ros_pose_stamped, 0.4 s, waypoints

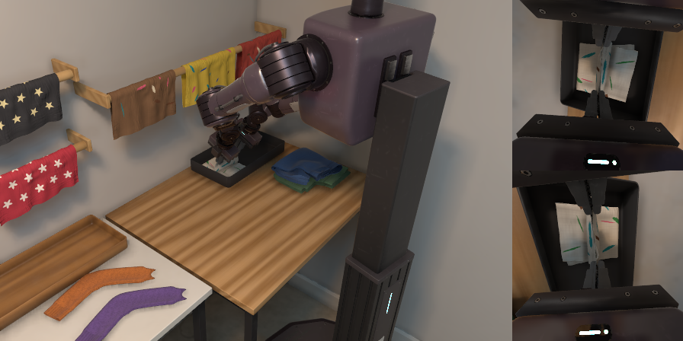R 640 -96 872, 42 13 -90, 88 18 43, 2. L 620 3 872, 46 -15 -87, -88 -18 -43, 2. Base. Camera -620 911 1822, 63 -55 -54, -65 -76 3
right_pose: {position: {x: 0.6397, y: -0.0958, z: 0.8717}, orientation: {x: 0.611, y: 0.759, z: 0.185, w: 0.125}}
right_gripper: {position: 0.0019}
left_pose: {position: {x: 0.6199, y: 0.0030, z: 0.8719}, orientation: {x: -0.734, y: 0.632, z: -0.230, w: 0.099}}
left_gripper: {position: 0.0019}
base: {forward: 0.0000, left: 0.0000, turn_left: 0.000}

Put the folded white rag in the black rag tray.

right_pose: {position: {x: 0.6090, y: -0.1003, z: 0.8425}, orientation: {x: 0.616, y: 0.766, z: 0.156, w: 0.101}}
right_gripper: {position: 0.0005}
left_pose: {position: {x: 0.5889, y: -0.0014, z: 0.8418}, orientation: {x: -0.743, y: 0.633, z: -0.206, w: 0.068}}
left_gripper: {position: 0.0003}
base: {forward: 0.0000, left: -0.0001, turn_left: 0.000}
